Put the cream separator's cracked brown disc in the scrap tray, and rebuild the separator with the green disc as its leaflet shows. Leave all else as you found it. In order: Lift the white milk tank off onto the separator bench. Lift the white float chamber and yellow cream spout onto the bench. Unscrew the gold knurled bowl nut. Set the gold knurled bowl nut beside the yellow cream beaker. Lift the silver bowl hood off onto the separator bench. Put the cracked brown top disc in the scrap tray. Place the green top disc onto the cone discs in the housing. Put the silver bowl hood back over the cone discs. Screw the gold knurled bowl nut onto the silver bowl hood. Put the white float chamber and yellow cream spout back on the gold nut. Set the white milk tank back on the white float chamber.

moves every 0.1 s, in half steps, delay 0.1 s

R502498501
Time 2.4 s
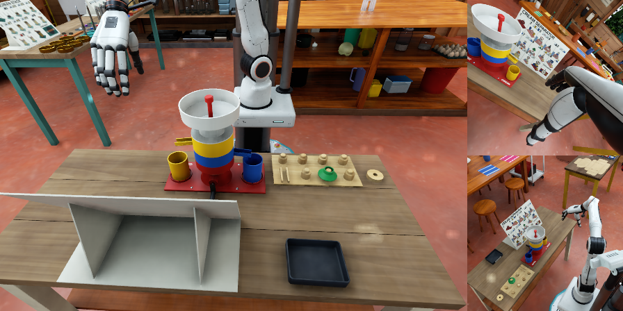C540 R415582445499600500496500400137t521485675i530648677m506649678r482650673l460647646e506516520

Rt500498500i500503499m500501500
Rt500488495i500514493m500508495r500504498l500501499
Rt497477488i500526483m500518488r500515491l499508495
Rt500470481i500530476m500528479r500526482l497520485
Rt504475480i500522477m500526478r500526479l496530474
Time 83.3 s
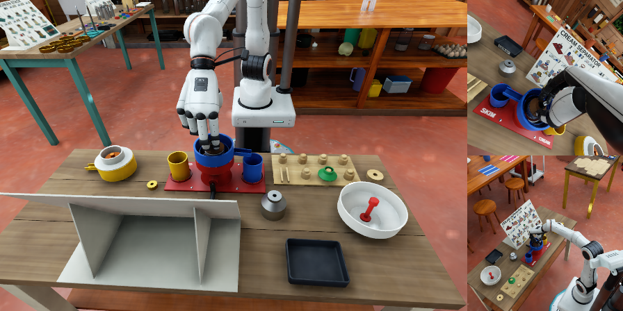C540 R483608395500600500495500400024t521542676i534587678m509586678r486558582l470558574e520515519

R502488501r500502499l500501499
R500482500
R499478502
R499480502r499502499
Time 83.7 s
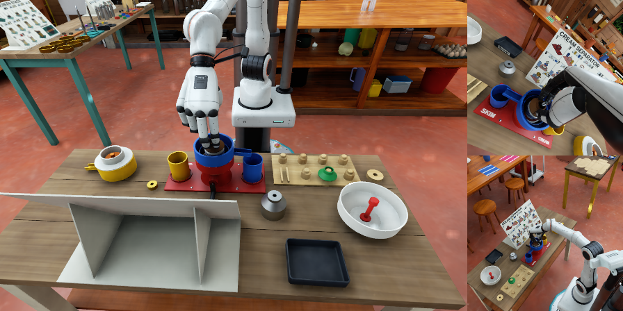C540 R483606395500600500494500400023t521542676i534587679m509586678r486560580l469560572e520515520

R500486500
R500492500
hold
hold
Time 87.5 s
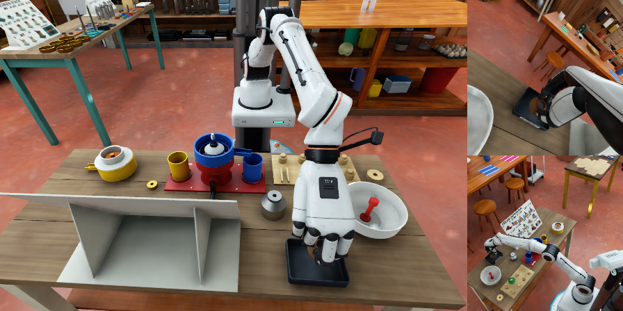C540 R547627323500600500495500400023t521542676i534587678m509586678r485561580l469560572e532548458

R509512493
R510526492
R507538492
R502538497
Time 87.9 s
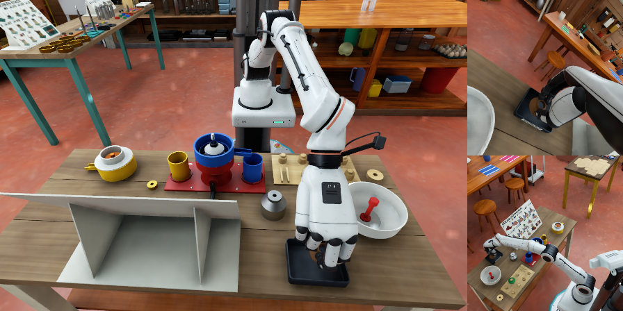C540 R549630321500600500495500400023t522542676i534587678m509586677r485561580l469560572e533550457

R500532500
R499522502
R499512502
R499504502
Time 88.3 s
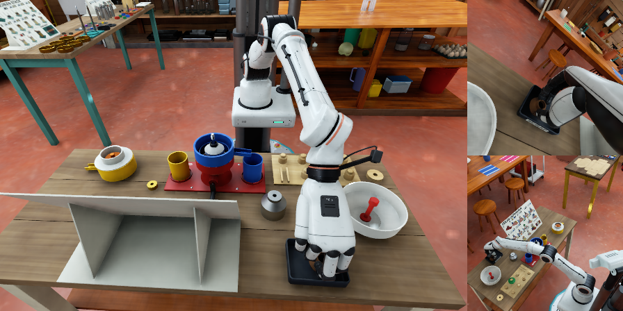C540 R549638321500600500495500400023t522542676i534587678m509586677r485561580l469560572e533552455

hold
hold
Rt501507498i499495498m500499500
R499498502t500502499i500498499
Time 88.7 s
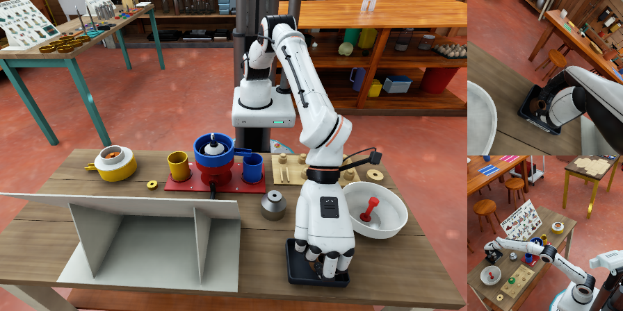C540 R550638321500600500495500400023t523542676i534587678m509585677r485561580l469560572e533552455

R499496502t500499500i500501500m500501500
R498494503t500499500i500501500m500502500
R498484503t500498500i500502500m500503500
R499470502t500498500i500502500m500503500
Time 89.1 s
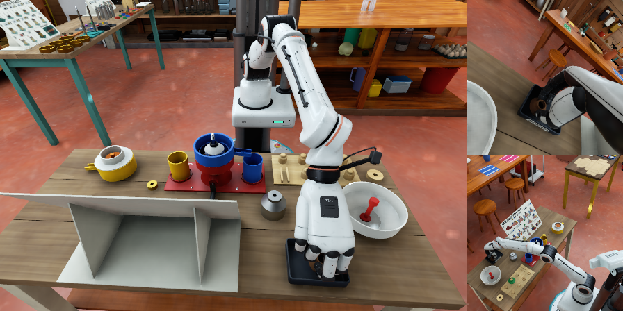C540 R549637321500600500495500400027t522540676i534589678m509587677r485561580l469560572e533552455

R502450508t500495500i500507500m500507500r500499502l500499502
R506440522t500492500i500511500m500511500r500500505l500500504
R514446548t499494500m500510501r500499506l500498505
R522464573r500499504l501497508
